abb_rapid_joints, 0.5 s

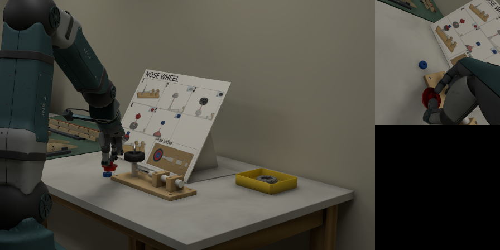R joints -38 5 120 17 0, 440 314 910, 0 0 -100, 79 61 0, 8, tips 18 26 107, 19 54 109, 7 43 68. Torso joints 477. Base. Camera -364 -1057 1314, 60 78 -18, 80 -61 2
MoveAbsJ [-37.8,5.3,120.4,17.1,-0.2], vmax, fine, tool0;
g_MoveTo 7.9;
Set_thumb [17.5,25.6,107.2];
Set_index [18.7,53.5,108.7];
Set_middle [6.5,43.4,68.4];
Set_torso [476.5];
Set_base [0.0,0.0,0.0];

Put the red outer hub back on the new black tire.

MoveAbsJ [-35.9,6.9,108.0,28.4,-0.2], vmax, fine, tool0;
g_MoveTo 0.0;
Set_thumb [17.0,28.6,105.1];
Set_index [20.5,46.6,104.6];
Set_middle [6.6,43.4,64.6];
